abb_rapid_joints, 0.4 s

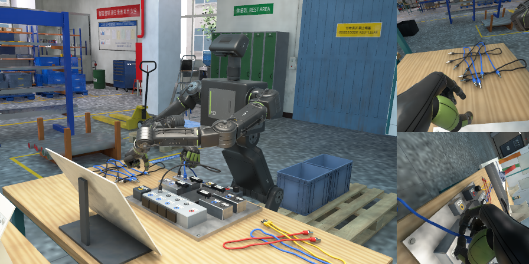R joints 39 35 -63 133 53 -69 -29, 305 0 89, 32 8 -94, -23 97 1, 0, tips 19 36 106, 23 51 108, 6 44 69, -10 40 61, -21 40 55. L joints 73 7 -75 51 112 -72 -31, 500 -74 120, -47 -12 -87, -26 97 0, 15, tips 15 -26 124, 15 -69 126, 6 -43 74, -10 -40 66, -22 -38 59. Torso joints 453. Base. Camera 1358 1113 612, -69 -69 -23, -71 70 3
T_ROB_R: MoveAbsJ [38.8,35.0,-62.8,132.7,53.2,-68.9,-28.8], vmax, fine, tool0;
T_ROB_R: g_MoveTo 0.0;
T_ROB_R: Set_thumb [19.0,35.8,106.5];
T_ROB_R: Set_index [22.8,51.3,108.2];
T_ROB_R: Set_middle [6.3,43.7,69.1];
T_ROB_R: Set_ring [-10.1,39.8,61.1];
T_ROB_R: Set_little [-20.8,39.6,55.0];
T_ROB_L: MoveAbsJ [72.5,6.7,-75.3,50.6,112.0,-71.7,-31.0], vmax, fine, tool0;
T_ROB_L: g_MoveTo 14.9;
T_ROB_L: Set_thumb [14.7,-26.0,124.3];
T_ROB_L: Set_index [15.3,-68.7,125.9];
T_ROB_L: Set_middle [6.3,-43.2,73.7];
T_ROB_L: Set_ring [-9.9,-40.4,66.1];
T_ROB_L: Set_little [-21.6,-38.4,59.0];
Set_torso [452.9];
Set_base [0.0,0.0,0.0];

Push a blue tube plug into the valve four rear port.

T_ROB_R: g_MoveTo 0.2;
T_ROB_R: Set_thumb [18.8,43.3,102.8];
T_ROB_R: Set_index [20.9,44.6,103.8];
T_ROB_R: Set_middle [6.3,43.7,64.2];
T_ROB_R: Set_ring [-10.0,40.8,57.4];
T_ROB_R: Set_little [-21.0,39.8,52.4];
T_ROB_L: Set_thumb [14.6,-25.5,124.5];
T_ROB_L: Set_index [15.6,-67.9,125.7];
T_ROB_L: Set_middle [6.2,-43.2,73.8];
T_ROB_L: Set_ring [-9.9,-40.6,66.2];
T_ROB_L: Set_little [-21.1,-38.6,58.2];
Set_base [0.1,-0.1,0.0];
